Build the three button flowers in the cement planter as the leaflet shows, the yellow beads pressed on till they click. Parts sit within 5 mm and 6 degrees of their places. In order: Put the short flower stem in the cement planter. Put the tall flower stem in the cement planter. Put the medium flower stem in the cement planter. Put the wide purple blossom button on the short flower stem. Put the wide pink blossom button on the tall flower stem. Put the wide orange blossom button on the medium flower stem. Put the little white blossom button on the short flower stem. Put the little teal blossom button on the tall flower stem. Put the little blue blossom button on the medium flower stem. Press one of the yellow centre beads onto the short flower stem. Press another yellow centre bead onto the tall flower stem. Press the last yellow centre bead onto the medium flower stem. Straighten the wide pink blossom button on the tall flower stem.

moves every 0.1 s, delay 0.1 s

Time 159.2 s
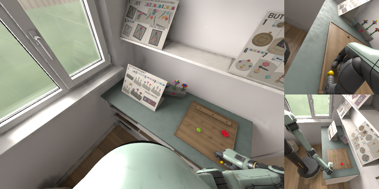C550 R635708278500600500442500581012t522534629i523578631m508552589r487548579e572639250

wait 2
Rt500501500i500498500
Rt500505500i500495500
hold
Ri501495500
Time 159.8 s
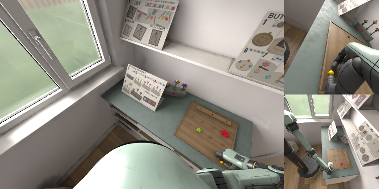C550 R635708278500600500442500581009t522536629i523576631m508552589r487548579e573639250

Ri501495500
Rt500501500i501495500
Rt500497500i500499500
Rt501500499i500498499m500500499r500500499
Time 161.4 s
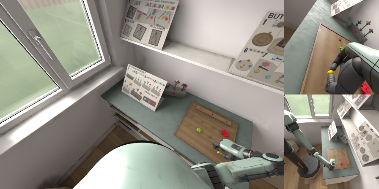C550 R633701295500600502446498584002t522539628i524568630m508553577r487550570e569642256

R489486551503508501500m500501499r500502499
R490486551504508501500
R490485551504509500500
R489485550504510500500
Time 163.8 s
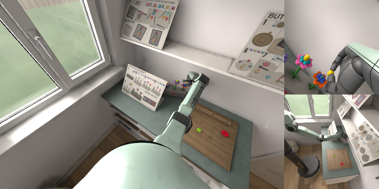C550 R604662425506596526522473594003t522539629i524568631m508554576r487552567e549627311

hold
hold
hold
hold
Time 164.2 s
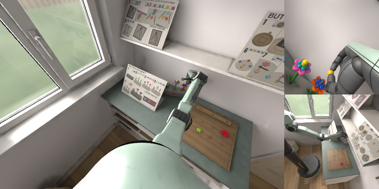C550 R603662428507596527523472593003t522539629i524568631m508554576r487552567e549626313

hold
R500503500498500501500
R500507500495500501500
R501509501493500501500
R501510502491500502500
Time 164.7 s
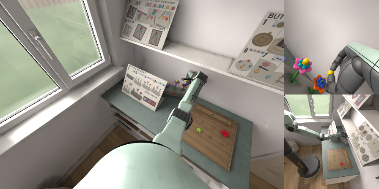C550 R604663428506597524523476594003t522539629i524568631m508554576r487552567e549624314

R500511502491501502500
R500510501493501502500
R499510500496500501500
R500509500
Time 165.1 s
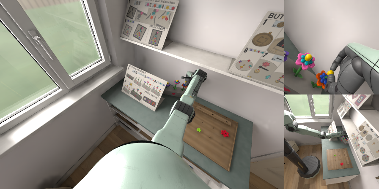C550 R604669428503599511525488596003t522539629i524568630m508554576r487552567e552615320

R500506500
R500501500
Rt502506497
hold
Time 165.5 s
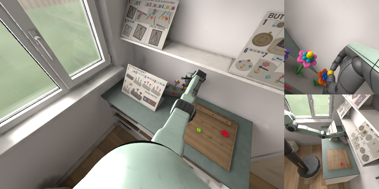C550 R604671428503599511524489596003t522539629i524568630m508554576r487552567e552614320

hold
R500501500
hold
R501503499
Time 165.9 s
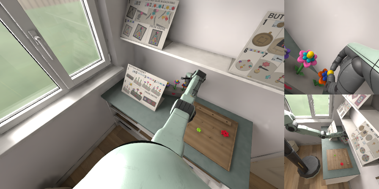C550 R604671428503599511524489596003t523539628i524569631m508554576r487552567e552614320

R501504499
R500505500
R500503500
R500501500
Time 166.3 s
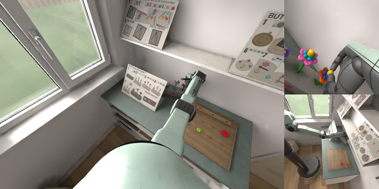C550 R604673428503599510524489596003t523539628i524569631m508554576r487552567e552614320

hold
hold
R499504500t501510496i502491496m500500501r500499501
R499508500t502516493i503486493
R500510500t502517492i503485492
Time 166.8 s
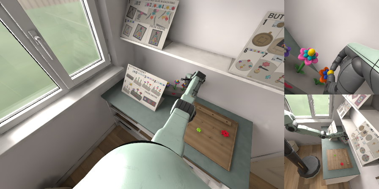C550 R604674428503599511524489596003t523540628i525569631m508554576r487552568e552614320

R500511499i502484491
R499513499m500500499r500501499
R499513499
hold
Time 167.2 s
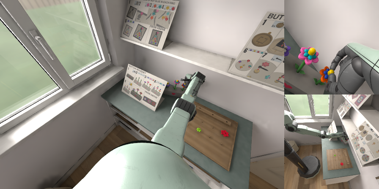C550 R604675429503599512524488596002t521541627i525569631m508554576r487551568e553613321

R499512499
R499506499499503501500
R499500499499505501500
R499500499499504500500
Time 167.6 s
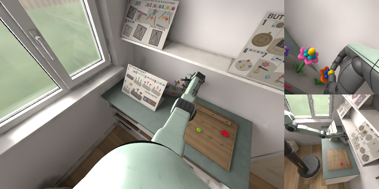C550 R604674429503599511526488596002t521541627i524569631m508554576r487552567e552613321

R499500499
R499501499
hold
hold
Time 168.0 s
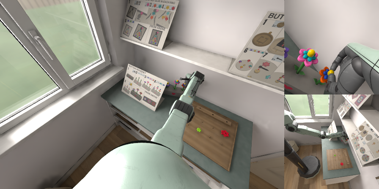C550 R604674428503599510529489595002t521540628i524569631m508554576r487552567e551615320

R500505500
R500508500
R499511499
R499514499
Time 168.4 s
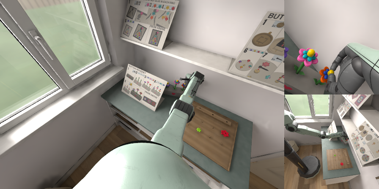C550 R604674428504599511529489595002t521540627i524569631m508554576r487552567e551615321

R500516500
R500517499t504516494
R499516499
R498514499
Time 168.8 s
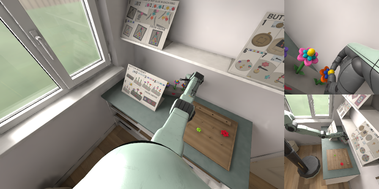C550 R605675429504599511530488595002t521540627i525569630m508554576r487552567e552614322

R498507499499502501500
R499500499499505501500
R499499499499504500500
R499500499t502516493
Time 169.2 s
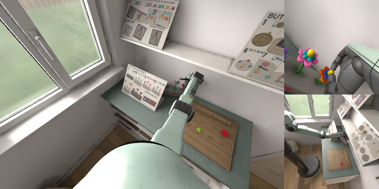C550 R604674428503599511533489594002t522540628i525569630m508554576r487552567e550616320

hold
hold
hold
R500506501
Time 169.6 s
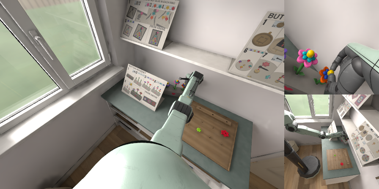C550 R604674428504599510534489593001t521541628i525569631m508554576r487552567e550617320

R500511501
R499514499
R499518499
R499521500
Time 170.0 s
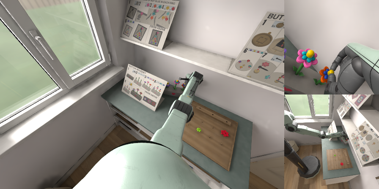C550 R604674429504599511534488593002t521541627i525569631m508554576r487552567e550616321

R499521499
hold
R498517498
R498507499498502501500
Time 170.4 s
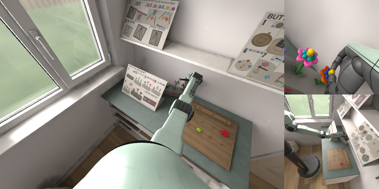C550 R605676429504599511534488593002t520540627i525569629m508554576r487552567e551615322

R498498499498505501500
R499497500500504500500
R499498500
hold
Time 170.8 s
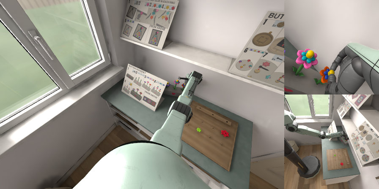C550 R604674428504599510538490592002t520540628i525568630m508554576r487552567e549618319

hold
R500500500
Rt504516492i503486492
Rt501507497i501493497
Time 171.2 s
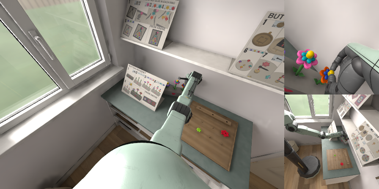C550 R604674428504599510539489592002t520540628i525568630m508554576r487552567e548618320

R500499500t500499500i499500500
hold
Rt500499500i499501500
Ri500501499
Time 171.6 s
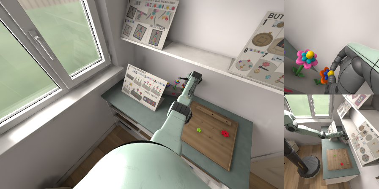C550 R604674428504599510539489592004t520538629i525569631m508554576r487552567e549618320

Rt501498500i500502499
Rt501494501i499506499m500499502r500499502
Rt502493500i499509499m500499507r500498506
Rt501497500i499506500r500499506
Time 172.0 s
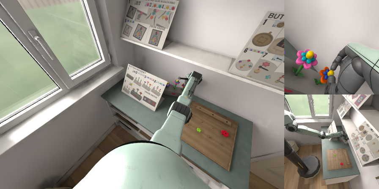C550 R604674428504599510539489592008t520535629i524572630m508554576r487552568e549618319

Rt501501500m500500507r500499507
R500499500t500499500i499504501m500500507r500499506
Rt501494500i499507500r500498505
R500495500t500491500i499510500m500500504r500499503
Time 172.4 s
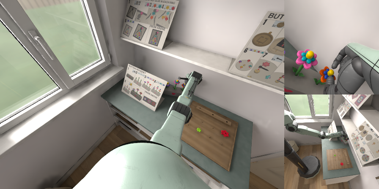C550 R604674428504599510539489592014t522532629i523579630m508553586r487550577e549618319

R500491500t498490505i498510504
R499487498t497490510i497510509
R497486496500499500500t497490514i498509513
R495486491501498500500t500491514i499510515
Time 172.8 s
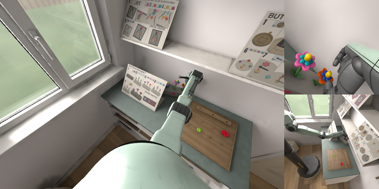C550 R604670427504599510538489592033t520520634i521592635m508553589r487549579e548619319

R492485485502496499500t502490509i500507509
R488484481503494499500t502490504i500509504
R485478479505493499500t500488502i500510501
R485476478505492499500t500488501i500512501
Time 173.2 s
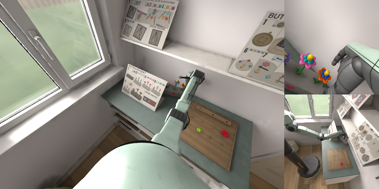C550 R600664422505599514533485593052t521507648i520604649m508553589r487549579e546628313

R488480483503493499500t500488500i500511500
R492486490501496500500t499489499i500510499
R496493496t499492498i500508498
hold
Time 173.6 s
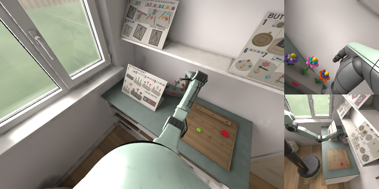C550 R595655415506598520524479595076t520492649i519620650m508553589r487549579e544635307

hold
Rt500499500
hold
hold
